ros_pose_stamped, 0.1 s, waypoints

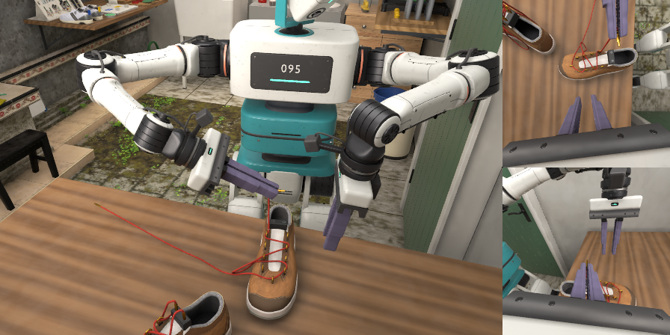R 462 -13 216, -13 86 -50, 97 1 -24, 4. L 530 112 164, -4 -14 -99, -100 0 4, 24. Base. Camera 1118 31 695, -83 -11 -54, -14 99 1
right_pose: {position: {x: 0.4624, y: -0.0133, z: 0.2158}, orientation: {x: -0.651, y: -0.571, z: -0.270, w: 0.421}}
right_gripper: {position: 0.0037}
left_pose: {position: {x: 0.5298, y: 0.1121, z: 0.1640}, orientation: {x: 0.708, y: -0.703, z: 0.037, w: 0.064}}
left_gripper: {position: 0.0245}
base: {forward: 0.0000, left: 0.0000, turn_left: 0.000}

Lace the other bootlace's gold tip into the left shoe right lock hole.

right_pose: {position: {x: 0.4551, y: -0.0220, z: 0.2578}, orientation: {x: -0.649, y: -0.571, z: -0.270, w: 0.423}}
right_gripper: {position: 0.0005}
left_pose: {position: {x: 0.5397, y: 0.1220, z: 0.1672}, orientation: {x: 0.707, y: -0.704, z: 0.046, w: 0.051}}
base: {forward: 0.0004, left: 0.0000, turn_left: -0.001}
